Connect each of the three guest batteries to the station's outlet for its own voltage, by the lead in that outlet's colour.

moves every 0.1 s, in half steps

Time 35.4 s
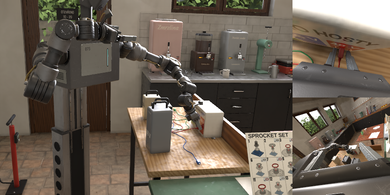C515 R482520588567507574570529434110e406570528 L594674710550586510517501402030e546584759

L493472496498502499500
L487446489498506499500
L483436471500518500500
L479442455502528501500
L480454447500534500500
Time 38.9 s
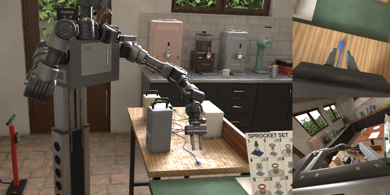C515 R482520588567507574570529434110e406570528 L576672620508586450401500484030e551591710

L505550466500498500500
L504546470
L503540478
L503528486
L501520492
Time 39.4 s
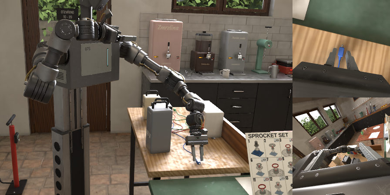C515 R482520588567507574570529434110e406570528 L577683613508586450401500483030e546596698

L501510496
hold
hold
L499498502500500500470
hold
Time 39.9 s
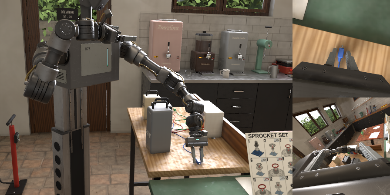C515 R482520588567507574570529434110e406570528 L577684613509586450401500483023e546597697

hold
L500500500
hold
hold
L502476505500498500500
L503452516502494501500
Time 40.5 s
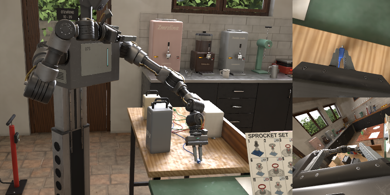C515 R482521588567507574570529434110e406570528 L578681613510586451402500481015e547596698

L507436542500484500500
L506434568501474498500
L508444587501468498500
L508456594501466498500
L509468603501464498500
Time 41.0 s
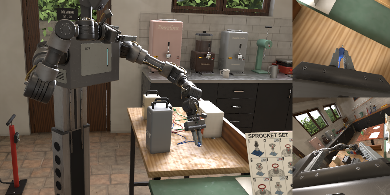C515 R482520588567507574570529434110e406570528 L580667633524586456410502457015e552591721

L508476606501464498500
L507480608500464500500
L507484608500466500500
L509484609499464502500
L510484607499464502500
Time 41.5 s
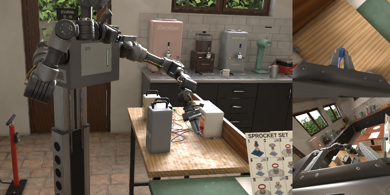C515 R482520588567507574570529434110e406570528 L582661662537586465429502429015e550586745

L508488606499464504500
L508490606497464503500
L505496609497464503500
L499502608499466504500
L494510610499466504500
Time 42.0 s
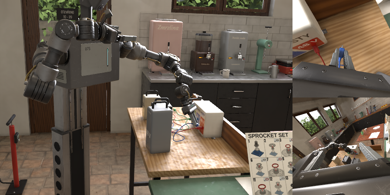C515 R482520588567507574570529434110e406570528 L584660691544587477456498410015e545579765

L491518607499466504500
L489526606499466504500
L486532603499464502500
L491534594502464501500
L496536585502464501500
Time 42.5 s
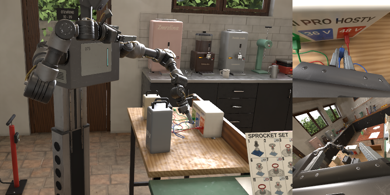C515 R482520588567507574570529434110e406570528 L581668718547588491487497401015e538573778

L506532570503464499500
L513526555503464497500
L517520537503470497500
L516514527505474498500
L512506515503484499500
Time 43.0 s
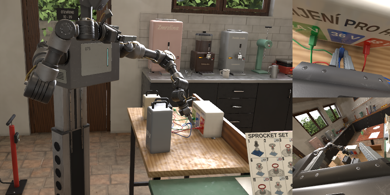C515 R482520588567507574570529434110e406570528 L585674729549587507515500401015e537575777

L507502504503492499500
L503500503
L500500500500498500500
hold
hold
hold
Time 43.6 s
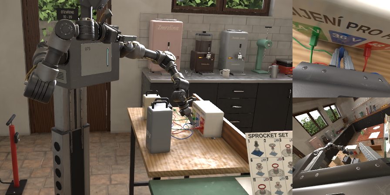C515 R482520588567507574570529434110e406570528 L585674730549587509518500402015e538576776

L506498502
L511498504
L515498505
L516500503
L516500501
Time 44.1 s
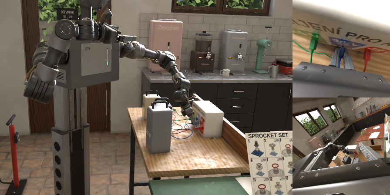C515 R482520588567507574570529434110e406570528 L588674731549587509517500402015e538576776

L518500502
L520500503501500496500
L518500504500500494500
L520500505
L522500503
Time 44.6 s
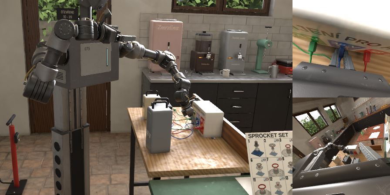C515 R481520588567507574570529434110e406570528 L590674731549587508517500401015e538576776

L520500505501498496500
L518500502
hold
L520500503
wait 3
L502502501501500498500
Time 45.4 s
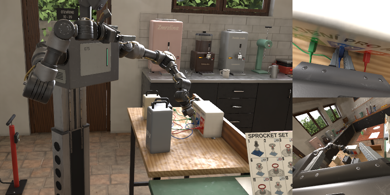C515 R481520588567507574570529434110e406570528 L590674731549587509517500402015e538577775

L502500501499500496515
hold
hold
hold
hold
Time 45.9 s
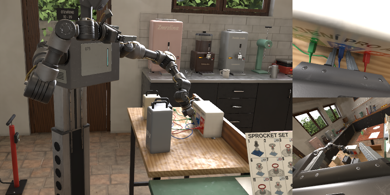C515 R482520588567507574570529434110e406570528 L590674731551586509517500402030e538577776

hold
hold
L492466499
L479428499500502500500
L466406501498506499500
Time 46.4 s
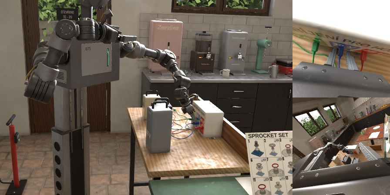C515 R482520588567507574570529434110e406570528 L588667731551586508517500401030e538572778

L454400505498510499500
L461394510500514500500
L474390514504516501500
L482390515506510500500
L486388516506502500500
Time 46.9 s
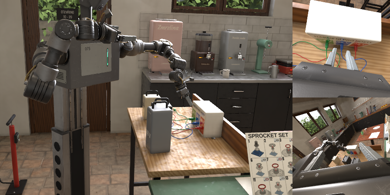C515 R482520588567507574570529434110e406570528 L579639733552585504506501400030e532555787

L499388508504500499500
L514394503503502499500
L515430499
L511466499500502500500
L510484497
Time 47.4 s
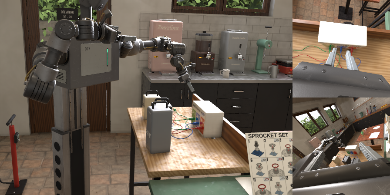C515 R482520588567507574570529434110e406570528 L581617734553585504504502400030e531551788

L510486497500504500500
L508486496e500498500
L506486496500502500500e500498500
L506486494498502499500e500498500
L508486496500502500500e497498501
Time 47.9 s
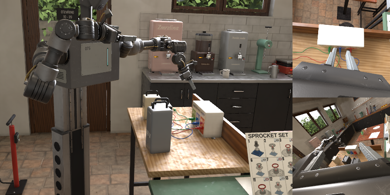C515 R482520588567507574570529434110e406570528 L583614733553585502502502400030e531550788

L508486496500502500500
L508486496500504500500e497498503
L508486496
L508484496
Re498500499 L508486496500502500500e500496500
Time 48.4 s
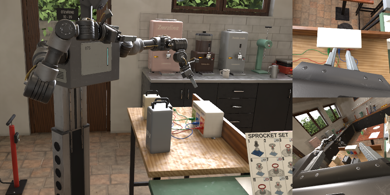C515 R482520588567507574570529434110e405569528 L585610732553585501499501400030e532548788

L508486494
Re507504498 L516476491500506500500e499424496
L529462484498510499500e495394490
L528456480e499392483
Le508394475
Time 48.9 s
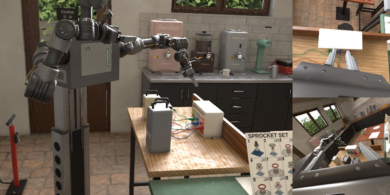C515 R482520588567507574570529434110e406570528 L587609735552585500500500400030e529544790

hold
hold
hold
hold
hold
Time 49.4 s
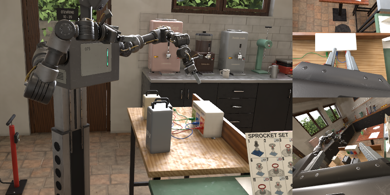C515 R482521587567507574570529434110e406570528 L590603729553585497494501400030e531534786

hold
hold
L497500501
L499502502
L499502502
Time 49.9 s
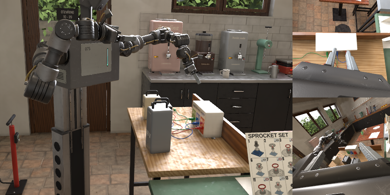C515 R482520588567507574570529434110e406570528 L590604730553585497494500400030e531535787

hold
L499500502
hold
B500500505
B500500513
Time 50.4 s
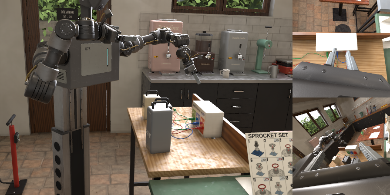C515 R482520588567507574570529435110e407570528 L590604731553585497494500400030e530535788

B500500524
L501500504 B500500534
B500500544
R502500505 L499502504 B500500552
L499502504 B500500559
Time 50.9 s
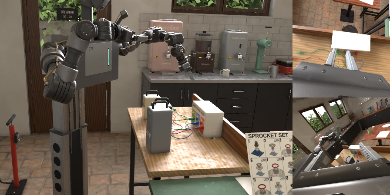C515 R494521599556507583578529445110e428570529 L581604755553585505508500400030e514536803

B500500565
B500500571
R499498502 L497498501 B500500575
B500500578
B500500581
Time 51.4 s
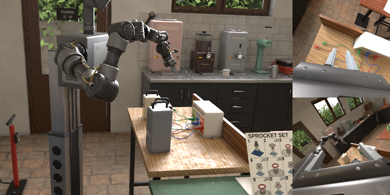C515 R513520624532507595590529468110e468570539 L555604798550585518534500406030e477536826

B500500581
B500500579
R498500499 B500500577
B500500574
B500500569
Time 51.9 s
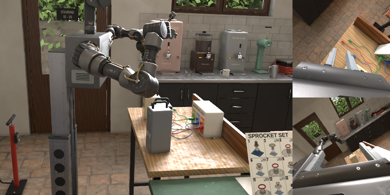C515 R525520657502507600596529496110e507570562 L514604835542585532560500420030e431536839

B500500561
B500500554
R499500496 L501500498 B500500546
B500500537
L503498499 B500500528
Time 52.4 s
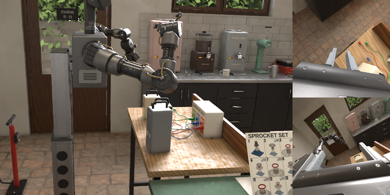C515 R527520679483507598595529514110e527570582 L482604852535585539575500433030e400536840

R501500496 B500500518
B500500508
R501500496 L503500497
hold
hold
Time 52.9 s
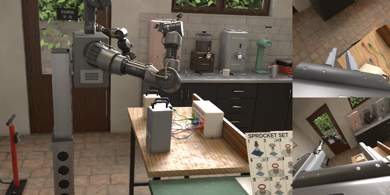C515 R527520683480507598594529517110e531570586 L477604854533585541577500436030e396535840

hold
hold
R509536505491506497479 L489532496e492506499
R518570510480512495460 L480560491e487516500
R520576511480514495460 L487564487e494540504
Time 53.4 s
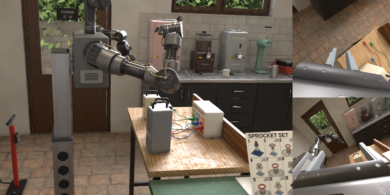C515 R529528684484514598595528511109e530571585 L475610853533585541577501436030e394537840

R516562510484512497460 L505554485e508574509
R514558509486512497466 L511552485e512618508
R515558511485512499460 L513550487503498499500e514608503
R513560513484514499467e494498487 L526544486e530596500
R511562512484514499500e494490481 L541538480e549574500
